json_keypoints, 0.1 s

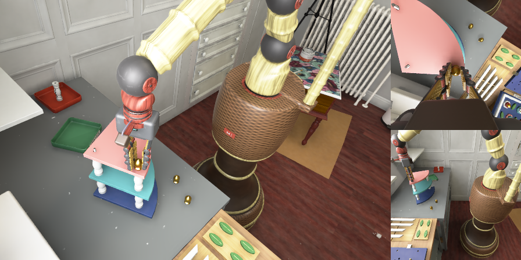R 708 5 1030, 1 0 -100, -50 87 0, 22. Base. Camera 998 371 1628, -59 -41 -70, -67 73 14
{"arm": {"points": [707.7, 4.0, 1150.2, 718.9, -13.6, 1030.1, 697.9, 22.7, 1030.2]}, "base": [0.0, 0.0, 0.000]}

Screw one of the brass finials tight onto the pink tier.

{"arm": {"points": [707.9, 3.5, 1145.5, 721.2, -20.4, 1025.5, 694.5, 26.7, 1025.4]}, "base": [0.1, 0.0, 0.000]}
